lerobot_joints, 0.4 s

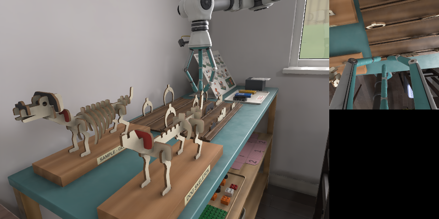R joints 79 82 -88 115 -94 82 11, 380 -356 171, -1 3 -100, -93 -38 -1, 22, tips 0 -18 199, 15 9 200, -15 9 200. Torso joints 457. Base. Camera 471 459 342, 6 -95 -29, -100 -4 -5
{"j1.pos": 79.5, "j2.pos": 82.4, "j3.pos": -88.3, "j4.pos": 114.9, "j5.pos": -93.5, "j6.pos": 81.9, "j7.pos": 10.6, "grip.pos": 13, "thumb_x.pos": 0.0, "thumb_y.pos": -18.1, "thumb_z.pos": 199.4, "index_x.pos": 15.0, "index_y.pos": 8.7, "index_z.pos": 199.9, "middle_x.pos": -15.2, "middle_y.pos": 8.7, "middle_z.pos": 199.5, "t1.pos": 457.1, "forward.pos": 0.0, "left.pos": 0.0, "turn_left.pos": 0.0}

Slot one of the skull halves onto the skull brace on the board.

{"j1.pos": 74.6, "j2.pos": 96.1, "j3.pos": -89.4, "j4.pos": 110.2, "j5.pos": -92.9, "j6.pos": 75.7, "j7.pos": 10.4, "grip.pos": 13, "thumb_x.pos": 0.0, "thumb_y.pos": -18.2, "thumb_z.pos": 199.3, "index_x.pos": 14.9, "index_y.pos": 8.6, "index_z.pos": 199.9, "middle_x.pos": -15.1, "middle_y.pos": 8.5, "middle_z.pos": 199.6, "t1.pos": 457.1, "forward.pos": 0.0, "left.pos": 0.1, "turn_left.pos": 0.0}
